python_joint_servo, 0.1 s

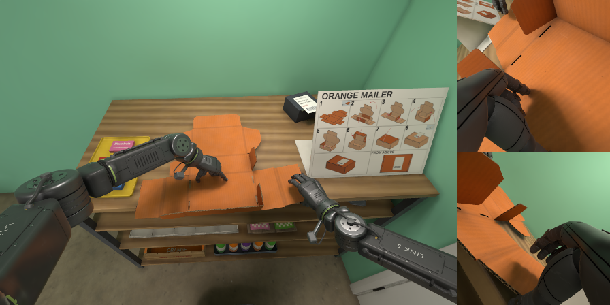R joints 0 62 -44 113 -48 -26 91, 460 -241 40, 57 6 -82, 74 39 55, 60, tips 13 1 104, 18 74 106, 3 74 105, -10 75 102, -23 75 92. L joints 61 23 -84 65 99 -50 -59, 535 34 11, 1 2 -100, -3 100 2, 59, tips 12 8 103, 13 -90 103, 5 -37 62, -9 -33 56, -17 -32 50. Torso joints 804. Base. Head -3 49. Camera 128 -4 631, 65 -3 -76, -5 -100 0
right.servo_j([0.008, 1.082, -0.775, 1.980, -0.841, -0.450, 1.583])
right.gripper.move(0.060)
right.move_thumb(0.013, 0.001, 0.104)
right.move_index(0.018, 0.074, 0.106)
right.move_middle(0.003, 0.074, 0.105)
right.move_ring(-0.010, 0.075, 0.102)
right.move_little(-0.023, 0.075, 0.092)
left.servo_j([1.058, 0.395, -1.474, 1.137, 1.727, -0.878, -1.036])
left.gripper.move(0.059)
left.move_thumb(0.012, 0.008, 0.103)
left.move_index(0.013, -0.090, 0.103)
left.move_middle(0.005, -0.037, 0.062)
left.move_ring(-0.009, -0.033, 0.056)
left.move_little(-0.017, -0.032, 0.050)
torso.move(0.804)
base.move(0.000, 0.000, 0.000)
head.move(-0.052, 0.861)

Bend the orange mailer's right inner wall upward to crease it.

right.servo_j([0.192, 1.178, -0.909, 2.167, -0.512, -0.588, 1.260])
right.gripper.move(0.058)
right.move_thumb(0.012, 0.004, 0.105)
right.move_little(-0.023, 0.077, 0.092)
left.servo_j([1.046, 0.385, -1.477, 1.117, 1.728, -0.873, -1.047])
left.gripper.move(0.057)
left.move_thumb(0.017, 0.006, 0.104)
left.move_index(0.015, -0.095, 0.101)
left.move_ring(-0.009, -0.034, 0.056)
left.move_little(-0.018, -0.032, 0.051)
base.move(0.000, 0.000, 0.001)
